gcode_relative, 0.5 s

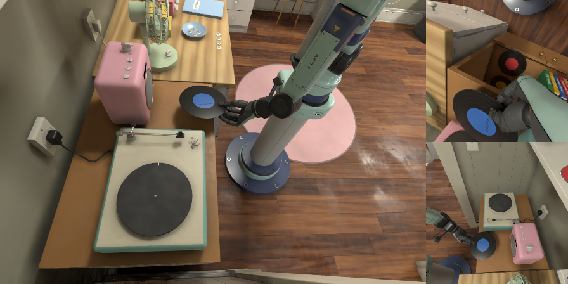R 147 -390 62, -35 -93 -13, -7 17 -98, 0, tips 16 43 123, 20 55 125, 5 51 124, -12 47 121, -27 50 109. Camera 648 -505 671, -49 11 -86, 3 99 11

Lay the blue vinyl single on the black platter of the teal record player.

G91 G1 X80.9 Y-33.8 Z58.2 A2.3 B1.0 C9.4 S0.0
M100 (thumb) -1.0 -0.4 1.0
M100 (index) -0.3 -1.0 -1.2
M100 (ring) -0.2 0.9 1.3
